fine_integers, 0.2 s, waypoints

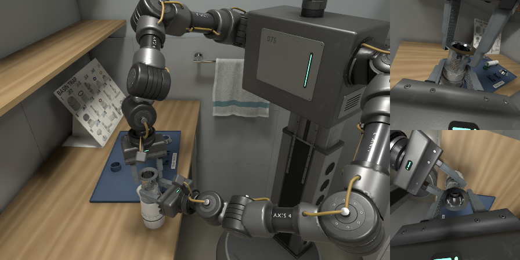R 583 -68 190, 0 0 -100, 96 -26 0, 57. L 583 -66 148, 38 -91 -14, -92 -39 1, 47. Base. Camera 815 502 729, -48 -69 -54, -81 58 -2
58348,-6796,19016,24967,19056,-81,5650,58294,-6625,14784,16182,-10683,14031,4740,0,0,0

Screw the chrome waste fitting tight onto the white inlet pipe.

58358,-6817,19001,28153,13947,-86,4655,58313,-6623,14766,16184,-10673,14041,3772,0,0,0
